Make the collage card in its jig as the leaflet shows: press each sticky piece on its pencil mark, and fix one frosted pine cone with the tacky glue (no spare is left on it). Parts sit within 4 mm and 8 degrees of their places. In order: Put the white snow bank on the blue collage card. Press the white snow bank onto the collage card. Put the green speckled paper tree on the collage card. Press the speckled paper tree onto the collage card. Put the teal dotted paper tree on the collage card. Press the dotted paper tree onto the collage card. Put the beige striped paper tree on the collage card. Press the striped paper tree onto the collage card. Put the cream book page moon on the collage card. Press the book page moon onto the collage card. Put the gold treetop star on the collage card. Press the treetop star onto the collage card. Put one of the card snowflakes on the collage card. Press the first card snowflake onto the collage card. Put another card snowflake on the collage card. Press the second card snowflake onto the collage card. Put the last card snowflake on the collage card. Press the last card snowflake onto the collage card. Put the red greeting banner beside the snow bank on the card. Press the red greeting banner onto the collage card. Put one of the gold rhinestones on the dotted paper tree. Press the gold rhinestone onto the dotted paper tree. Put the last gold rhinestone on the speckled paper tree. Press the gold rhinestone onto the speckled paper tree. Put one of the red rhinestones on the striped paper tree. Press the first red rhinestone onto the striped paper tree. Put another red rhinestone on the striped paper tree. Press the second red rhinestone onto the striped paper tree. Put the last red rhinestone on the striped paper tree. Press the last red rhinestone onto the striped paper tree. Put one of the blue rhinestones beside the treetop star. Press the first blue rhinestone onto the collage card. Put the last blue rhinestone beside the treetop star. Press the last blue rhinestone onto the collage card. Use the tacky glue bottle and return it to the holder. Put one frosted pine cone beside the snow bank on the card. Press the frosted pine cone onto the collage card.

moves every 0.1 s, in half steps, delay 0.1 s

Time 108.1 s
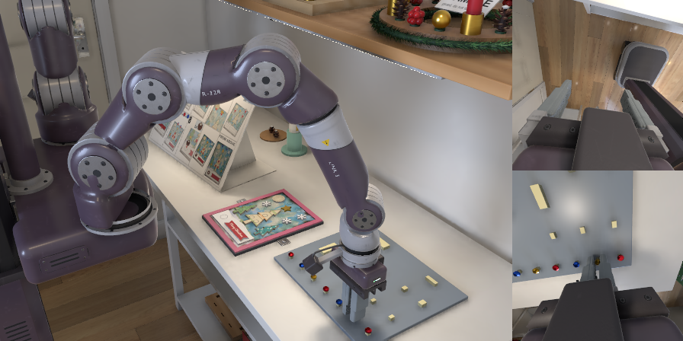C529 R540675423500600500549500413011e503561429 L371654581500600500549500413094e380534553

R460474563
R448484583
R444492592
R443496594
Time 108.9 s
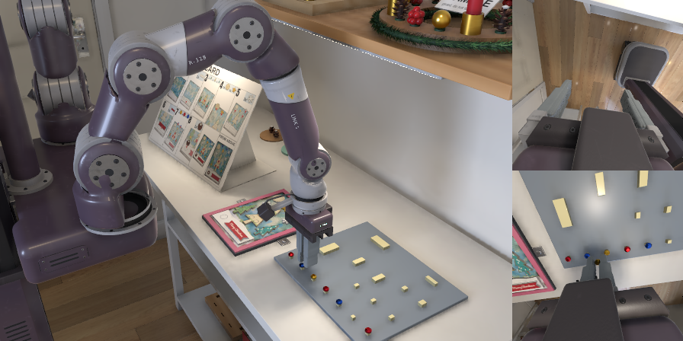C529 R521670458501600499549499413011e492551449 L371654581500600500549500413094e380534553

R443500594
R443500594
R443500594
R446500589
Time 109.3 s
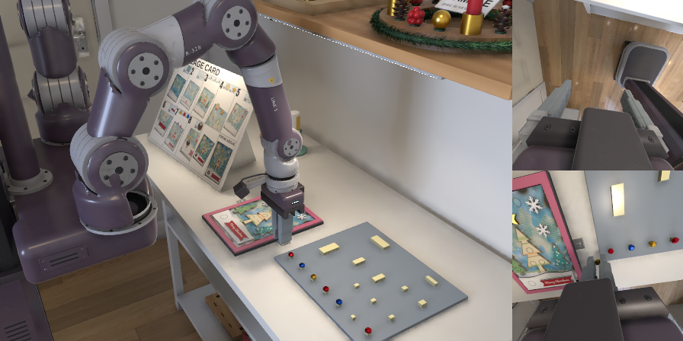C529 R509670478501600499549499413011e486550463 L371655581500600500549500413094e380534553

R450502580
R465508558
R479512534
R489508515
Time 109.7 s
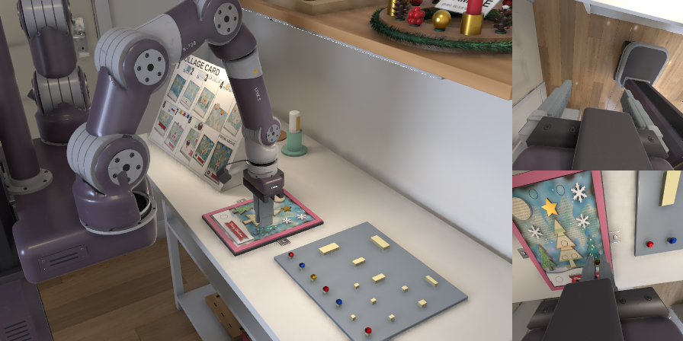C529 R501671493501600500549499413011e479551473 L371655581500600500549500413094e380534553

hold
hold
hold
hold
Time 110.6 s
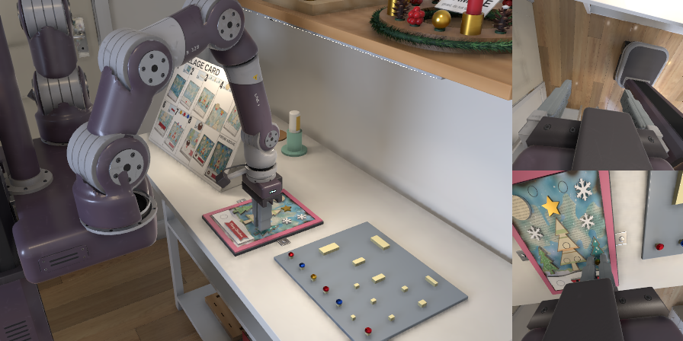C529 R500675494500600500549500413011e480554476 L371655581500600500549500413094e380534553

R501508498
hold
R499500497500500500510
R498498499500500500505
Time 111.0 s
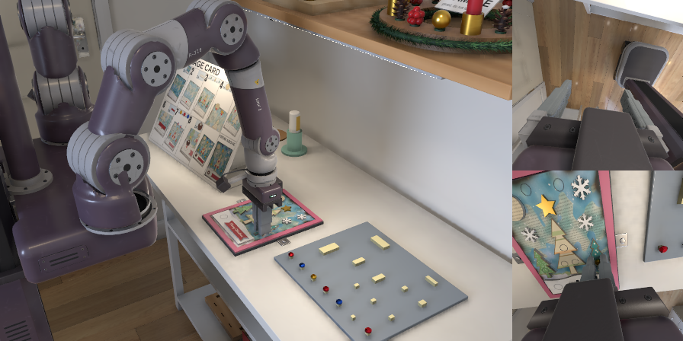C529 R500677494500600500549500413011e481556477 L371655581500600500549500413094e380534553

hold
R501492498
R501484498
hold
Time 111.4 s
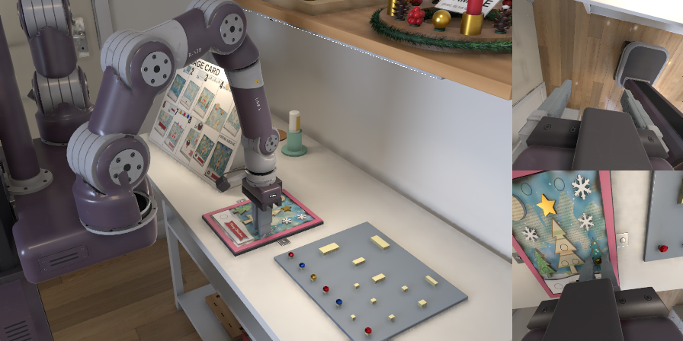C529 R500677494500600500549500413016e481556476 L371655581500600500549500413094e380534553

R499494497
R499498497
R499498497500500500484
hold
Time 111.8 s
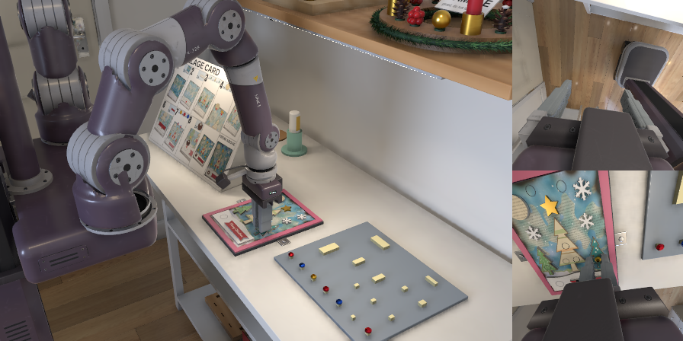C529 R500675494500600500549500413016e480554476 L371655581500600500549500413094e380534553

hold
hold
R501502498
R501504498
R499506497
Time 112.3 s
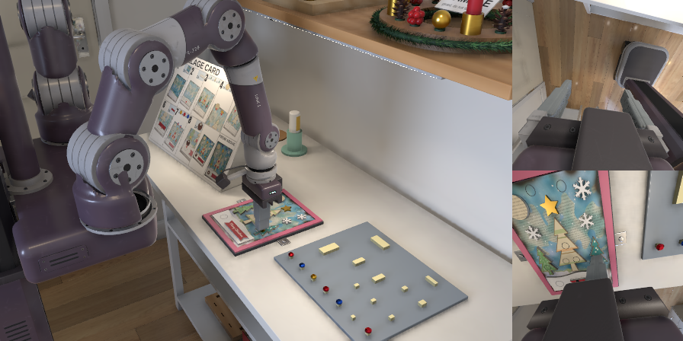C529 R500675494500600500549500413000e480555476 L371655581500600500549500413094e380534553

R498506499
R500506500
hold
hold
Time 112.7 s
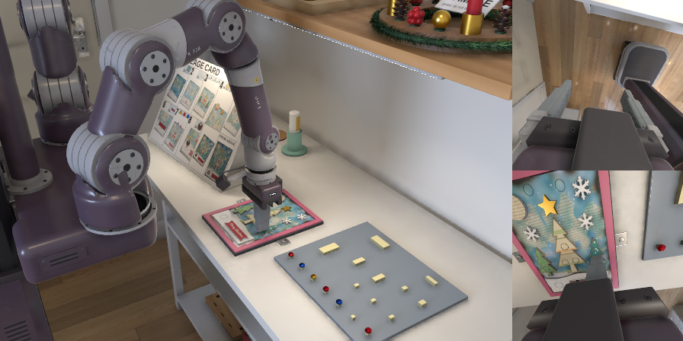C529 R500676494500600500549500413000e481555476 L371654581500600500549500413094e380534553

hold
R502490497
R507476488
R523472460
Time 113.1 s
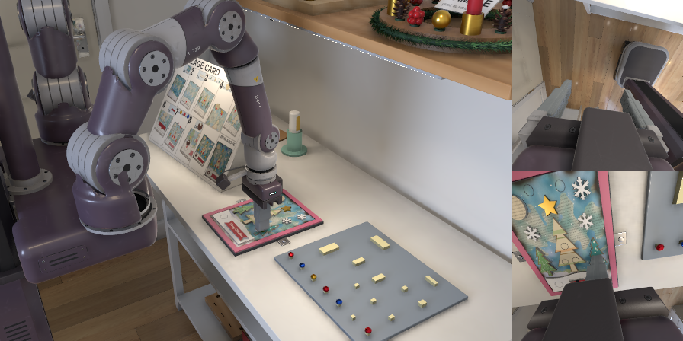C529 R501675493500600500549500413000e480555476 L371655581500600500549500413094e380534553

R540478429500500500526
R551486409
R557494403500500500500
R559498400
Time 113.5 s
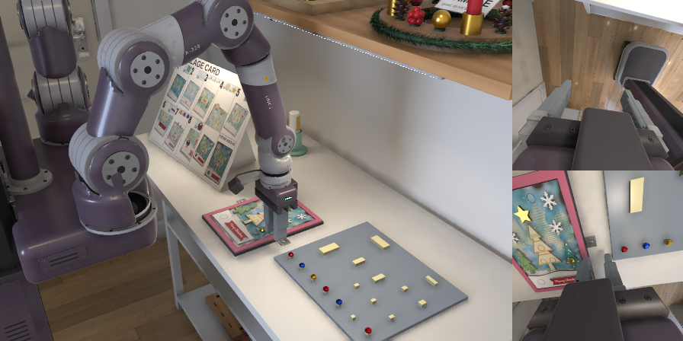C529 R509671479500600501549500413026e484551466 L371654581500600500549500413094e380534553

R559500400
R554500404
R549500413
R537502434
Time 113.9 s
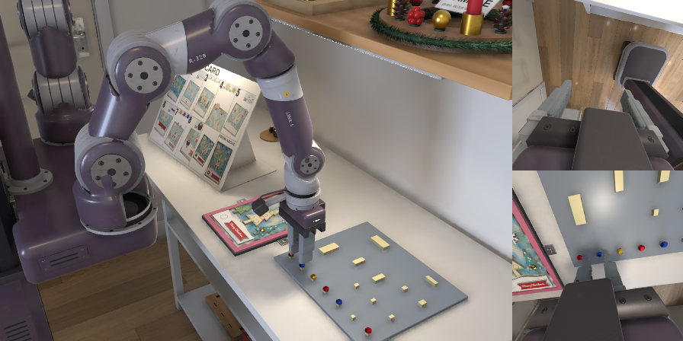C529 R520671459500600501549501413026e492551452 L371654581500600500549500413094e380534553

R525504456
R512504479
R504500493
hold
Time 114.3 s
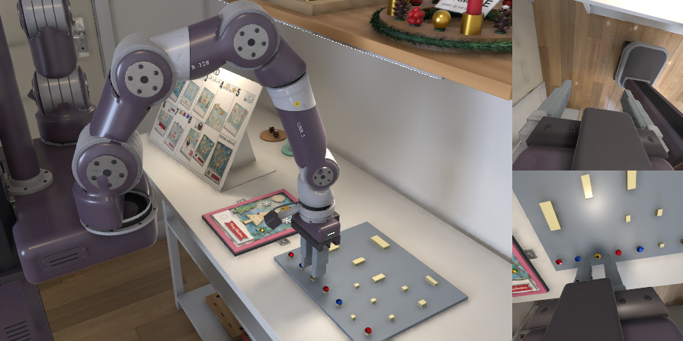C529 R525672451500600500549500413026e495553446 L371654581500600500549500413094e380534553

hold
R501508498
R501518498
R500520500
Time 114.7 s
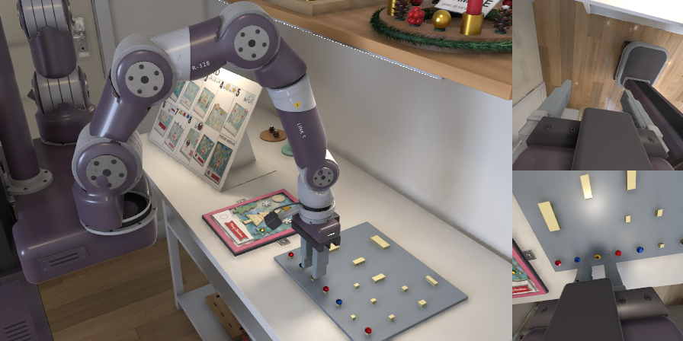C529 R525673451500600500549500413026e495553446 L371654581500600500549500413094e380534553

R502516501
R500512500
R498506499
R498502499
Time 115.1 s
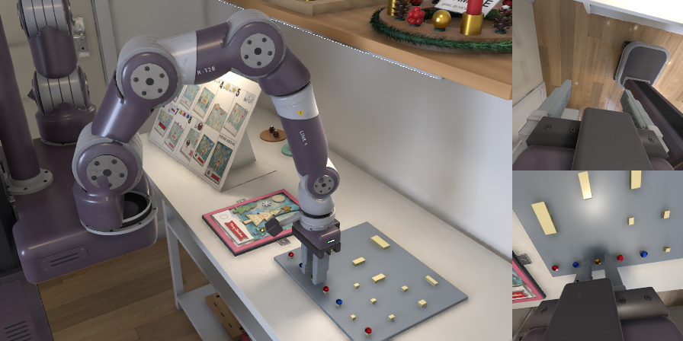C529 R525676451500600500549500413026e497556447 L371654581500600500549500413094e380534553

hold
R501500498500500500474
hold
hold
hold
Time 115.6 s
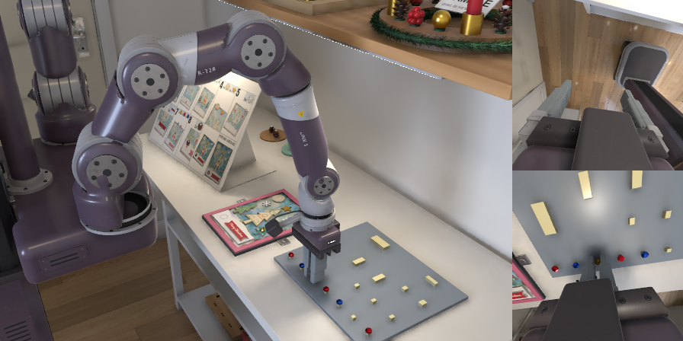C529 R525677451500600500549500413011e497557447 L371654581500600500549500413094e380534553

hold
hold
R497486501
R494472506
R482468529
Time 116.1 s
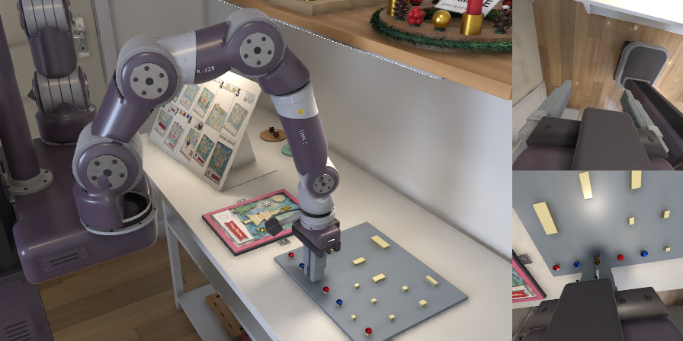C529 R525675451500600500549500413010e497556447 L371654581500600500549500413094e380534553

R464476556
R453486575
R448492583
R447496587
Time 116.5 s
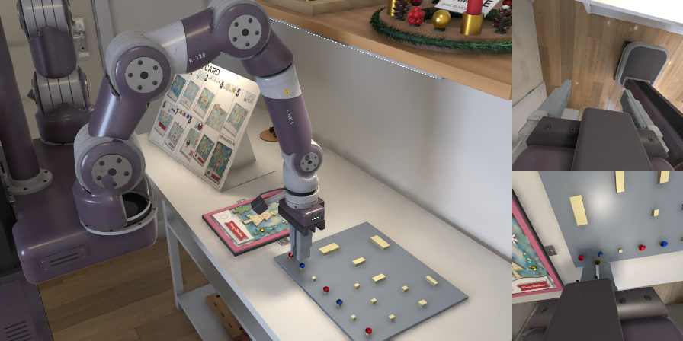C529 R518671464501600499549499413010e491551453 L371654581500600500549500413094e380534553

R446498589
R446500589
R446500589
R446500589
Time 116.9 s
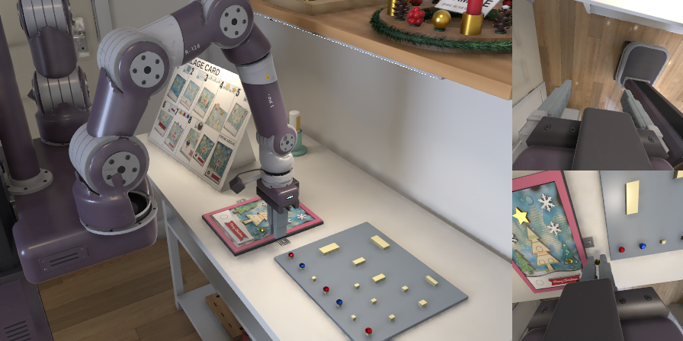C529 R507670483501600499549499413010e484550466 L371655581500600500549500413094e380534553

R447500587
R447500587
R447500587
R449500582
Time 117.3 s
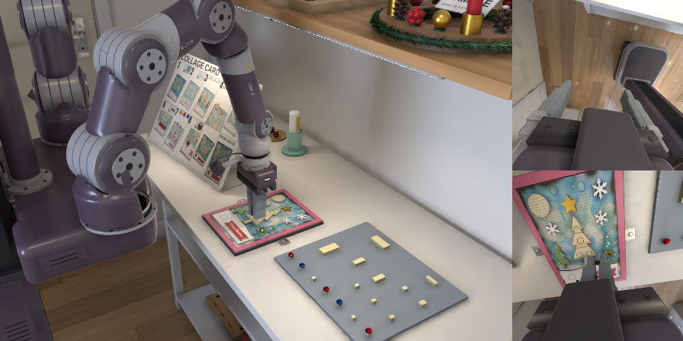C529 R496670501501600499549499413010e476551477 L371655581500600500549500413094e380534553

R454502573
R469508551
R481510530
R491508511
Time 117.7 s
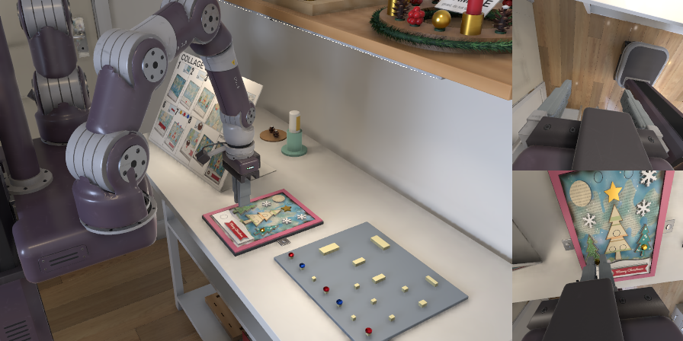C529 R489672515501600499549499413010e470554486 L371655581500600500549500413094e380534553

hold
hold
hold
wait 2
R501498498
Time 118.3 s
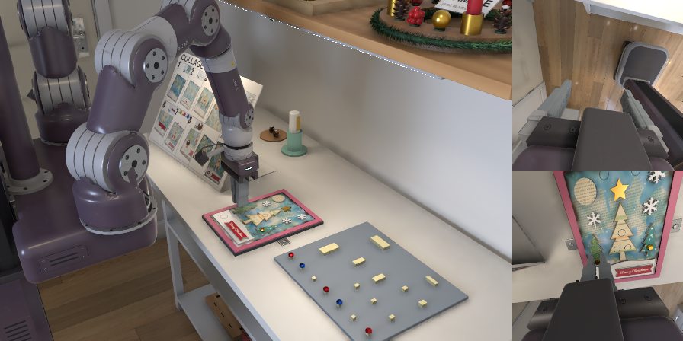C529 R488672516500600500549500413010e469555487 L371655581500600500549500413094e380534553

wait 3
R501508498
R503516499
R503520499
R501516498
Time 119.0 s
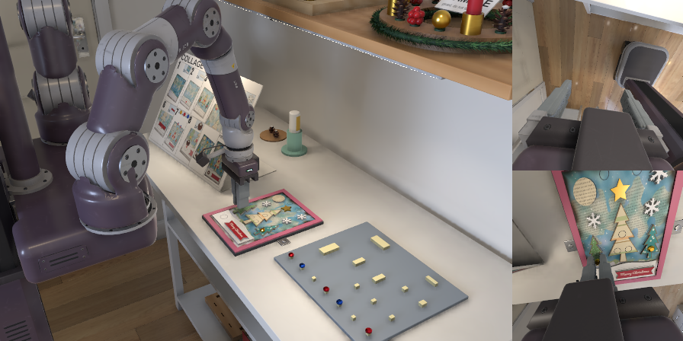C529 R488674516500600500549500413010e470557488 L371655581500600500549500413094e380534553

R499512497
R499506497
hold
R501500498500500500510
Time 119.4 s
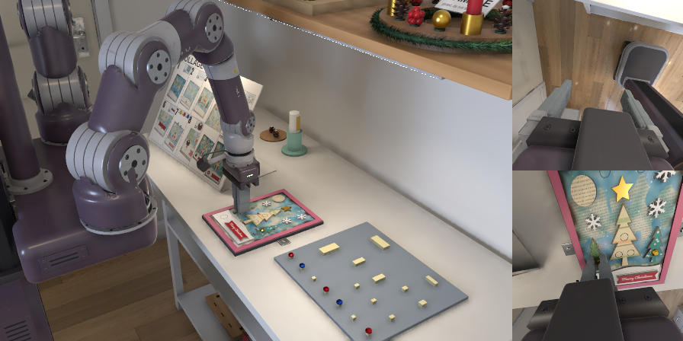C529 R488677516500600500549500413010e471559489 L371655581500600500549500413094e380534553

R501498498500500500505
hold
hold
hold
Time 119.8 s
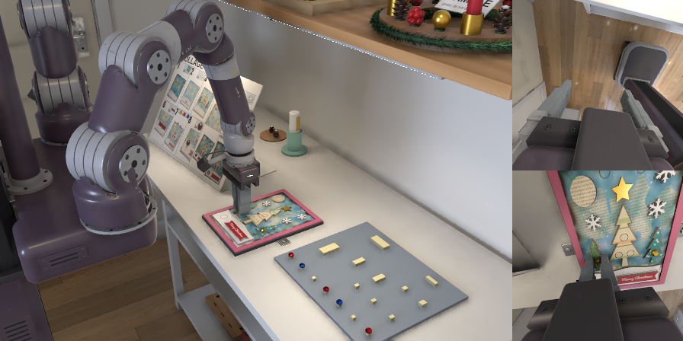C529 R489677516500600500549500413015e471559489 L371655581500600500549500413094e380534553

R498492499
R498484499
R501486498
hold
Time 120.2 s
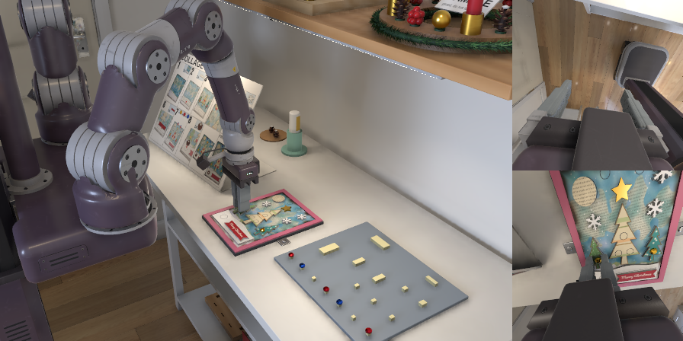C529 R488675516500600500549500413015e470558489 L371655581500600500549500413094e380534553

hold
R499498497500500500485
hold
hold
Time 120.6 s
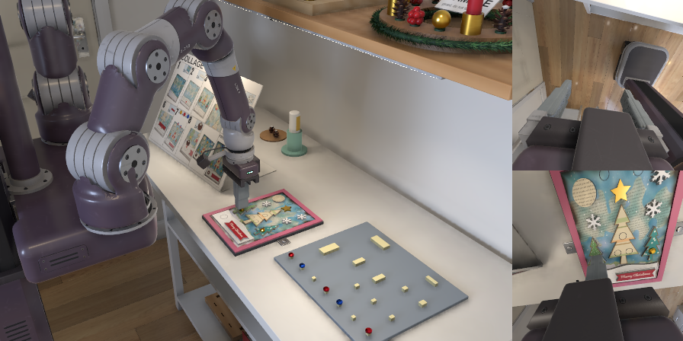C529 R489675516500600500549500413000e470557488 L371655581500600500549500413094e380534553

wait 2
R498504499
R499506497
R501508498
R501506498
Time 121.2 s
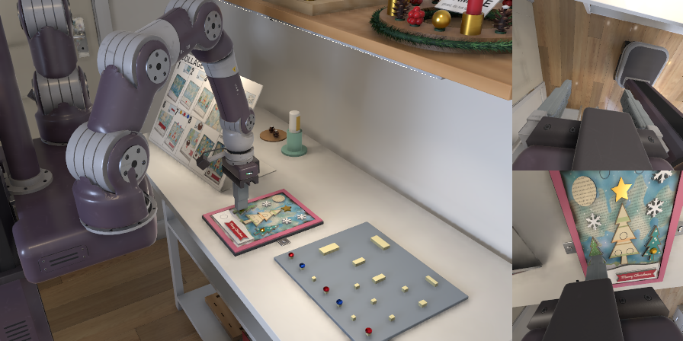C529 R488676516500600500549500413000e470558489 L371655581500600500549500413094e380534553

hold
hold
R502490497
R506476490500498500500
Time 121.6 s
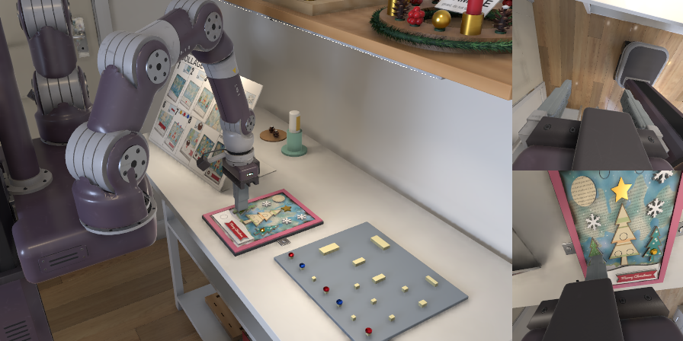C529 R488676516500600500549500413000e470558489 L371655581500600500549500413094e380534553

R521470463500492500500
R537476434500488500526
R549486413500484500500
R554494404500480500500
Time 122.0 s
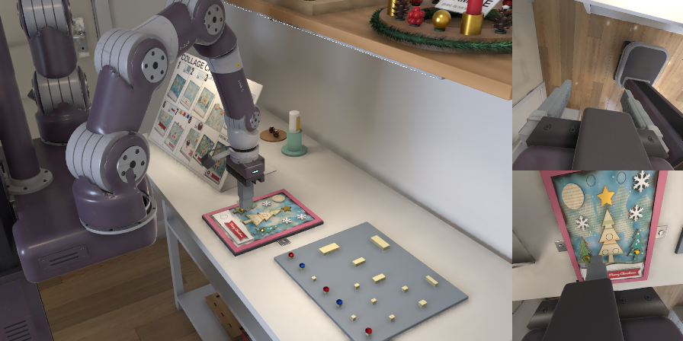C529 R493671509500600500553500415000e472553483 L371655581500600500549499413094e380534553

R555498402500478500500
R557498403498478499500
R557500403498478499500
R555500402498476499500
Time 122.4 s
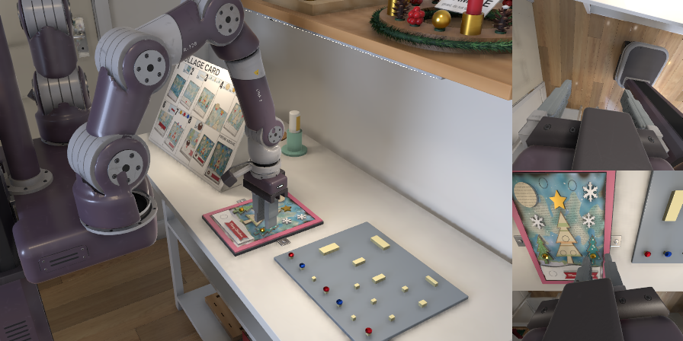C529 R504671489500600501565501424026e481551471 L371655581500600500549500413094e380534553

R555500402498474499500
R556498401498474499500
R558500402498476499500
R555500402499476497500
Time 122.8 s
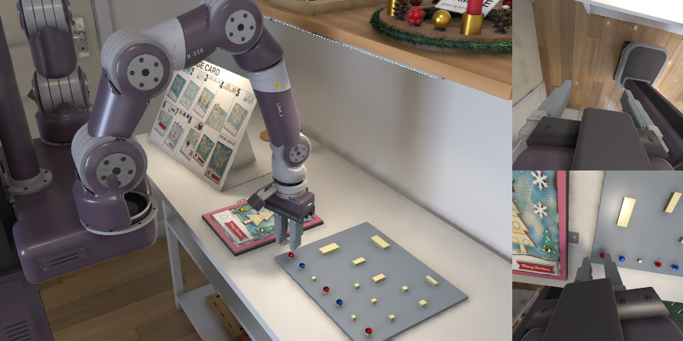C529 R514671471499600501576501435026e489551458 L371655581500600500549499413094e380534553

R557500403499476497500
R555500402497476498500
R555500402497476498500
R557498403498476499500
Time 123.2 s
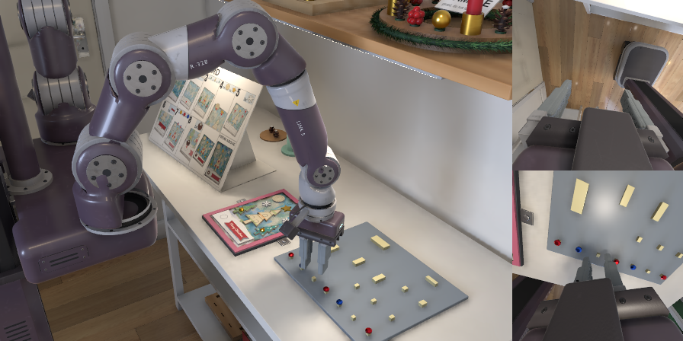C529 R526671449499600501587501452026e495553444 L371654581500600500549500413094e380534553

R557500403498478499500
R557500403499480497500
R554500409499484497500
R548500419498486499500
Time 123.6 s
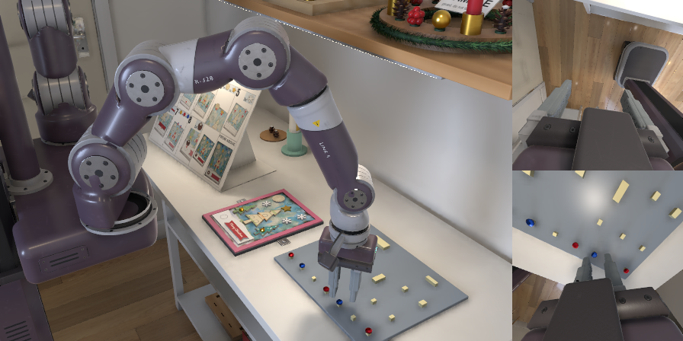C529 R538671428499600501594501466026e500557431 L371654581500600500549500413094e380534553

R534502439
R523504460
R511502481
hold
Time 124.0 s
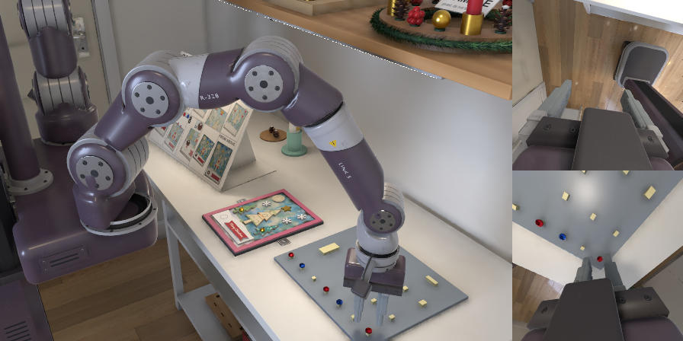C529 R546671415499600501596501472026e503561424 L371654581500600500549500413094e380534553

hold
R500498500
hold
hold
hold
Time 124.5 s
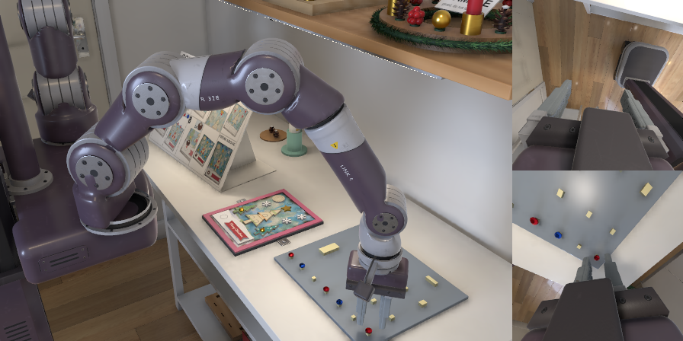C529 R546672414500600500596500472026e503562423 L371654581500600500549500413094e380534553

hold
R499500502
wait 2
R498498499
R497502498500498500500
R495512497
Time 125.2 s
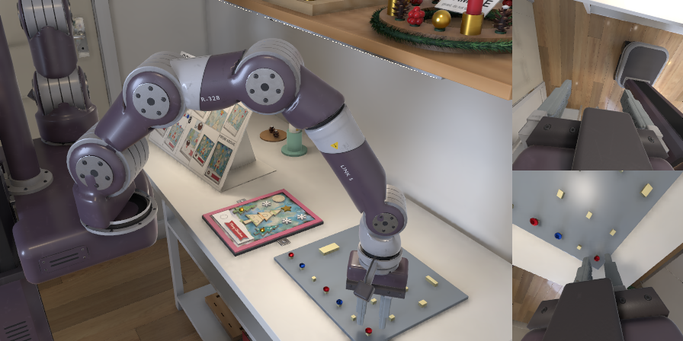C529 R546672414500600500596500472026e503562424 L371654581500600500549500413094e380534553

R495520497
R497520498
R497516498
R498510499
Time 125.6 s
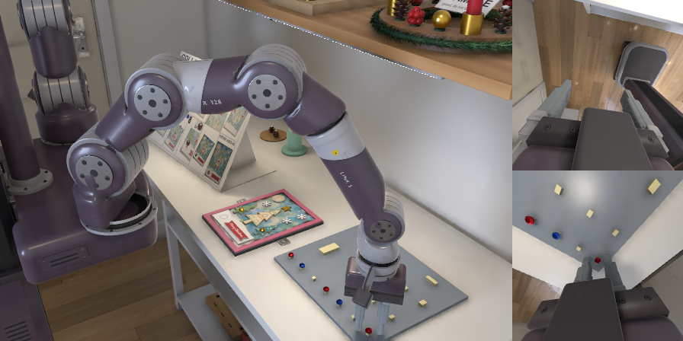C529 R545675414499600500596501473026e504564423 L371654581500600500549500413094e380534553

hold
R500500500
R498500499501500498474
hold
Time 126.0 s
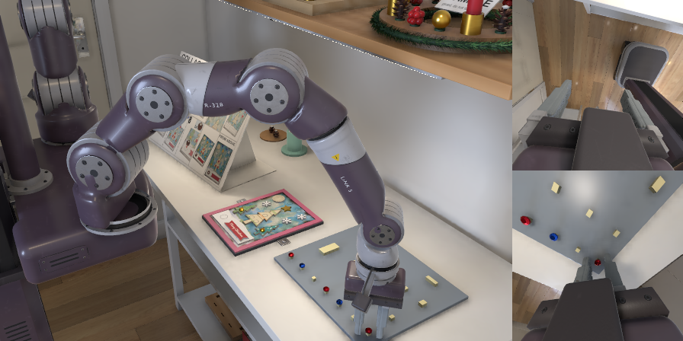C529 R545677414499600500596501473026e504565423 L371654581500600500549500413094e380534553

R498498499500500500500
hold
hold
hold
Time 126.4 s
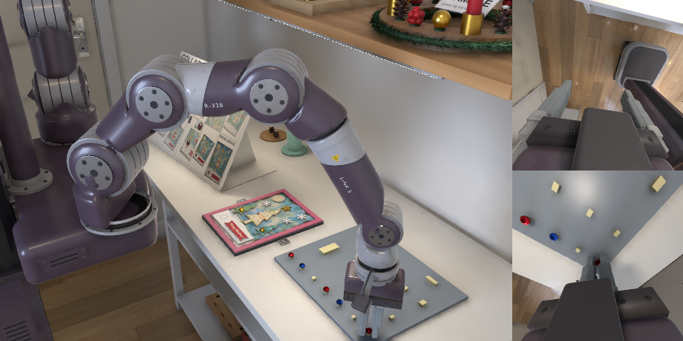C529 R545677414500600500596500473011e504565423 L371654581500600500549500413094e380534553

R499484502
R495470509
R479466534
R463472562
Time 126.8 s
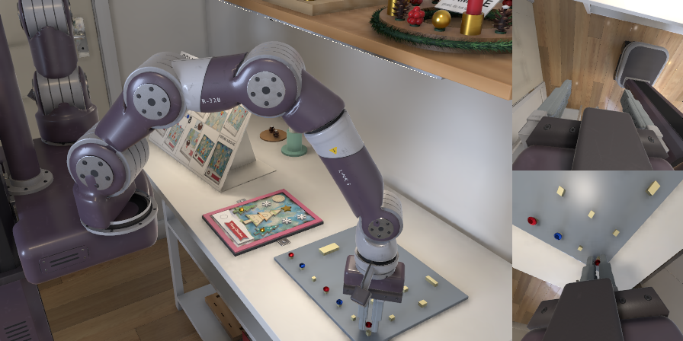C529 R545673415500600500596500473011e503563423 L371654581500600500549500413094e380534553

R452482581
R447492590
R445496593
R447498594
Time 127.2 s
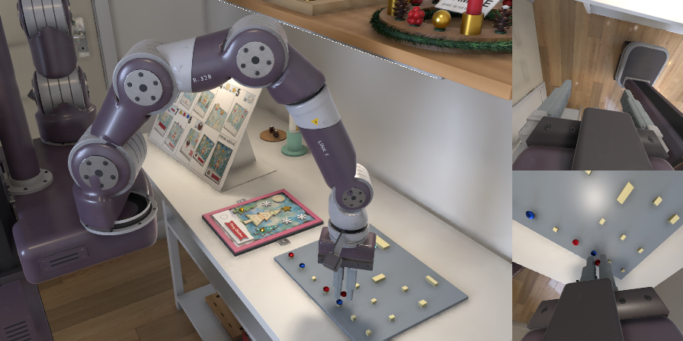C529 R535670433501600500596499473011e499555433 L371654581500600500549500413094e380534553

R447500594
R445500593
R445500593
R448498592
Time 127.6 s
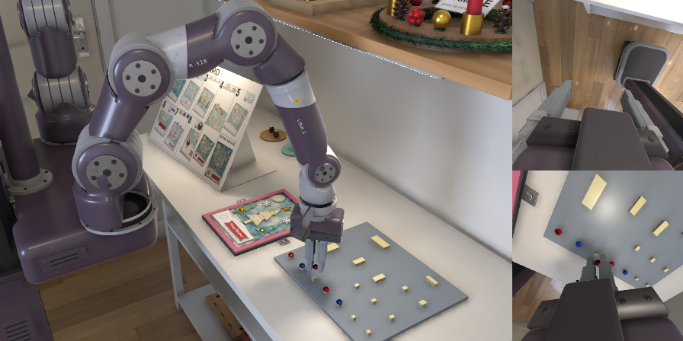C529 R525670453501600500596499473011e494552446 L371654581500600500549500413094e380534553

R445500593501500503500
R445500593
R445500593
R447500594
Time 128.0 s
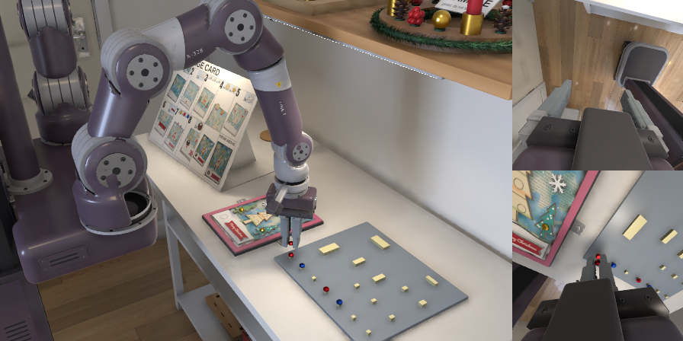C529 R514670473500600499596499473011e488551459 L371654581500600500549500413094e380534553

R447500594
R446500591502502501500
R448500588
R455502580
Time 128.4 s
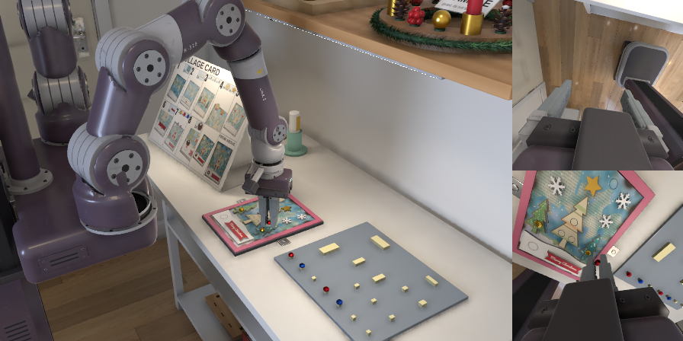C529 R503670493501600499596499472011e480551472 L371655581500600500549500413094e380534553

R468508558
R480510532
R492506514
hold
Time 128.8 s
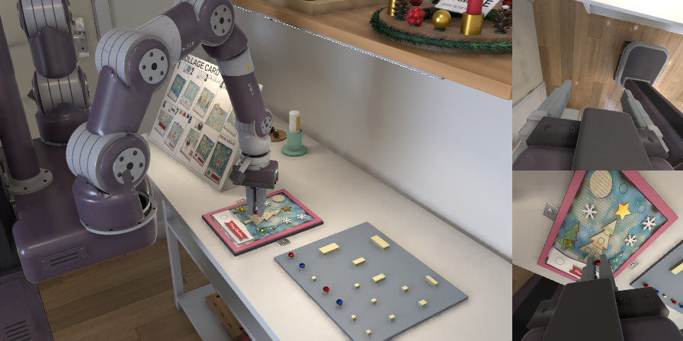C529 R497672504500600499596500472011e476553480 L371655581500600500549500413094e380534553

hold
R499500497
R499502497
R499508497
